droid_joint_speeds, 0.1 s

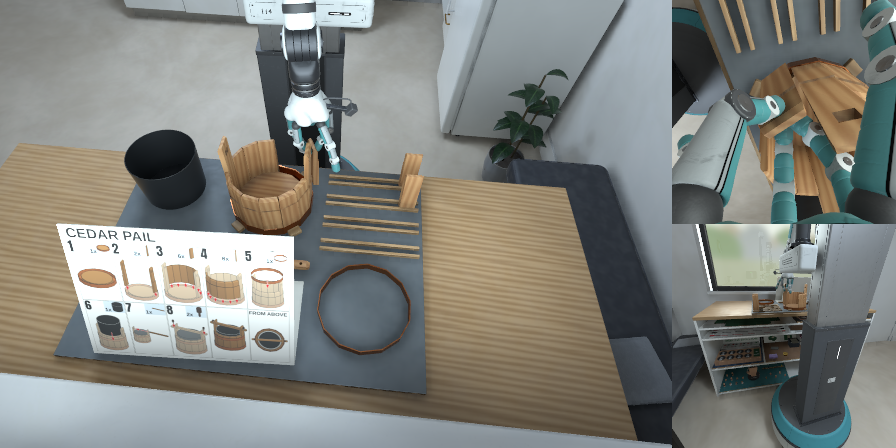R joints -10 26 130 5 18 73, 477 79 1008, 11 5 -99, 38 -93 0, 8, tips 0 -13 146, 90 -29 145, 6 9 146, -7 9 146, -95 -31 143. Torso joints 841. Base. Camera 1164 150 1704, -56 -1 -83, -3 100 2

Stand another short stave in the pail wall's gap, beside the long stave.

[0.09, 0.08, -0.01, 0.06, -0.07, -0.15, 1.00, 0.000, 0.000, 0.000, 0.000, 0.000, 0.000, 0.000, 0.000, 0.000, 0.000, 0.000, 0.000, 0.000, 0.000, 0.000, 0.000, 0.000, 0.000, 0.00]
